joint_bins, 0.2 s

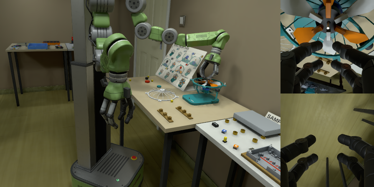R joints 50 -6 52 69 114 156 -7, 352 -519 154, 0 0 -100, 34 94 0, 35, tips 19 -26 146, 18 25 147, -18 25 147, -18 -25 146. L joints 11 20 50 29 140 146 -80, 567 214 161, -16 -33 -93, 96 -28 -7, 15, tips 18 15 146, 18 -15 147, -18 -15 147, -18 15 147. Torso joints 758. Base. Camera 671 -1108 516, -35 87 -36, 92 39 5

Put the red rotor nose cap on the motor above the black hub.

128 127 129 128 128 128 128 71 128 128 128 128 128 128 128 128 128 128 128 128 136 106 153 136 118 143 132 53 128 134 129 128 121 128 128 121 128 128 135 128 128 128 128 128
